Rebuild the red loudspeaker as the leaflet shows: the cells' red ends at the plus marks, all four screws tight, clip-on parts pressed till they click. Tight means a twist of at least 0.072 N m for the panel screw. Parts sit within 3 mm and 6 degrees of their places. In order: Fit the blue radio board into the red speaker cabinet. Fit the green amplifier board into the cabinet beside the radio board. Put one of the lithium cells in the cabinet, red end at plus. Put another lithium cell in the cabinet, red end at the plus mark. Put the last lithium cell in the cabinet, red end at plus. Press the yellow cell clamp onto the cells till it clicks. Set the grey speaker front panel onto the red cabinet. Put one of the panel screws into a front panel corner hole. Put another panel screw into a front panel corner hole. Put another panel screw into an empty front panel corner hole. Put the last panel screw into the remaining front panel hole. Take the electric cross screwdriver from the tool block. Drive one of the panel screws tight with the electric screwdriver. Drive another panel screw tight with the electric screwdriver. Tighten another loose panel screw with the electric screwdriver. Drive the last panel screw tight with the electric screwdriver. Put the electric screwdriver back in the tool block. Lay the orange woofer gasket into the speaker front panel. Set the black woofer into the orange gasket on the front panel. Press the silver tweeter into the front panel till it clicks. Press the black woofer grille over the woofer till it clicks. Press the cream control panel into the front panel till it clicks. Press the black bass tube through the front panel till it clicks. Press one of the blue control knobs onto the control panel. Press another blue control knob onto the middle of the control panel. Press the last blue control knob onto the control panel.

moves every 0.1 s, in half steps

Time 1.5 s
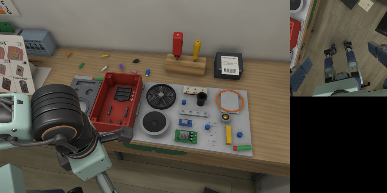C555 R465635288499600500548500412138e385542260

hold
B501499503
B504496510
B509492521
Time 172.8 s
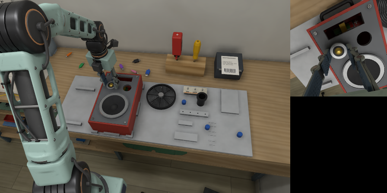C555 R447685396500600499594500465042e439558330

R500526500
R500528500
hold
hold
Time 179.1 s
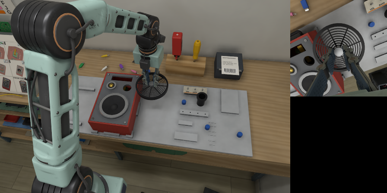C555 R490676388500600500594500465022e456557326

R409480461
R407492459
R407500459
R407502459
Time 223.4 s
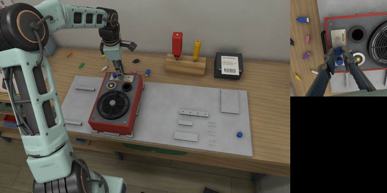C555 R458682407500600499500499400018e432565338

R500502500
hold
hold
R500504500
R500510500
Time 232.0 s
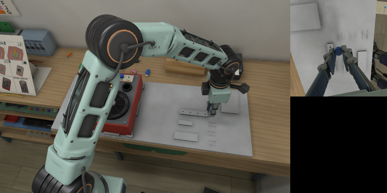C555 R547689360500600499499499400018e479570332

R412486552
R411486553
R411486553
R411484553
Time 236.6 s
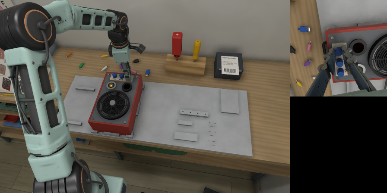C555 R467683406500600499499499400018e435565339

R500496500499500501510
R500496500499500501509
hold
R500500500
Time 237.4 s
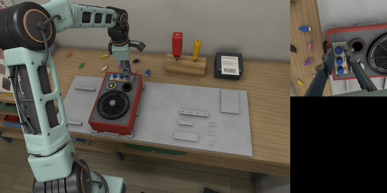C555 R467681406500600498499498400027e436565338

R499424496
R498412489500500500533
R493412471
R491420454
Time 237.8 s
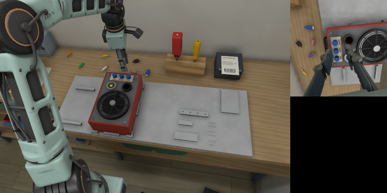C555 R466662403500600499499499400034e436557328

R489434443
R489450440
R489474451
R492494467
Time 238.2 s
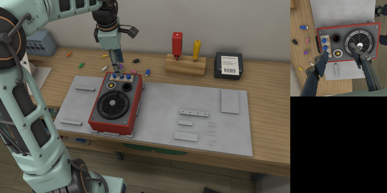C555 R463651390500600500499500400060e436549314

R498504486
hold
hold
hold
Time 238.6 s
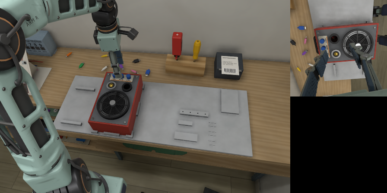C555 R463652389500600499499499400060e437549312

hold
hold
hold
hold
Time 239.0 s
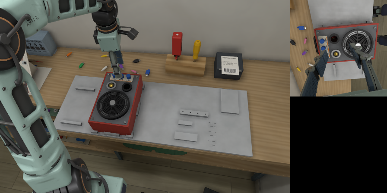C555 R463652389500600499499499400060e437549312

hold
hold
hold
hold
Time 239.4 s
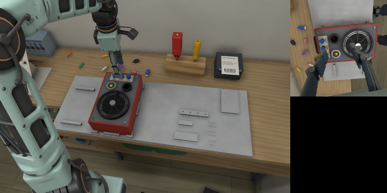C555 R463652389500600499499499400060e437549312

done
